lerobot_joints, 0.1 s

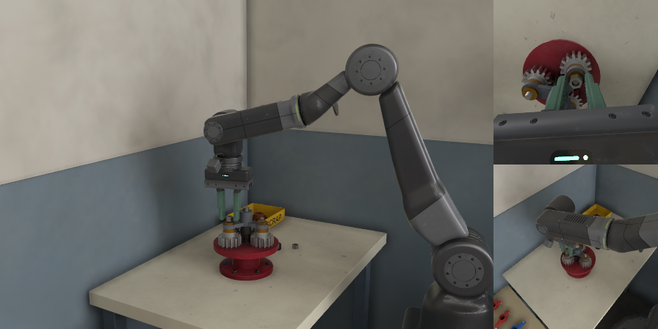R joints -4 33 71 0 76 88, 597 -30 955, 0 0 -100, 99 10 0, 26. Torso joints 349. Base. Camera 103 1085 1347, 36 -91 -21, -93 -37 -1
{"j1.pos": -3.8, "j2.pos": 33.5, "j3.pos": 70.7, "j4.pos": -0.2, "j5.pos": 75.8, "j6.pos": 88.1, "grip.pos": 24, "t1.pos": 348.6, "forward.pos": 0.0, "left.pos": 0.0, "turn_left.pos": 0.0}

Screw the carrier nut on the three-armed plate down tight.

{"j1.pos": -3.8, "j2.pos": 33.4, "j3.pos": 70.7, "j4.pos": -0.1, "j5.pos": 75.8, "j6.pos": 62.1, "grip.pos": 24, "t1.pos": 348.6, "forward.pos": 0.0, "left.pos": 0.0, "turn_left.pos": 0.0}
